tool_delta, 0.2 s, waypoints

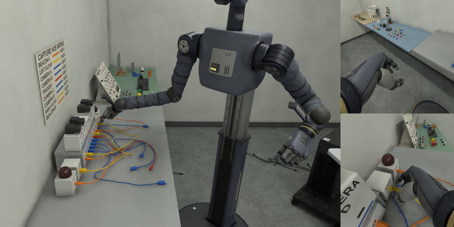R -387 715 1505, -60 80 -5, -8 0 100, 11, tips 14 28 124, 15 67 126, 6 42 71, -9 39 64, -21 38 58. L 422 535 852, -49 85 19, 36 0 93, 17, tips 15 -24 124, 15 -69 126, 6 -43 74, -9 -40 66, -21 -39 60. Base. Camera 776, 2 40 92, 100 -5 0

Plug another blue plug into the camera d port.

R496500469500500500501t500500500i500500500m500501502r500501501l500500500 L500500500500500500501t500500500i500500500m500500500r500500500l500500499 B500500500
